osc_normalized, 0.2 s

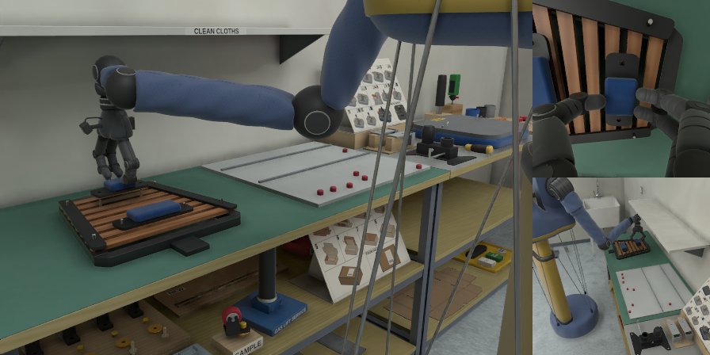R 802 -242 845, 1 0 -100, 87 -49 1, 43, tips 0 -35 159, 15 31 160, -15 31 160. Base. Camera 83 763 1199, 30 -91 -28, -95 -32 0

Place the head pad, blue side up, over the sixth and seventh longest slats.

[0.000, -0.002, -0.034, 0.001, -0.009, 0.007, 0.63, 0.000, 0.000, 0.000, 0.000, 0.000, 0.000, 0.000, 0.000, 0.000, 0.000, 0.000, 0.000]
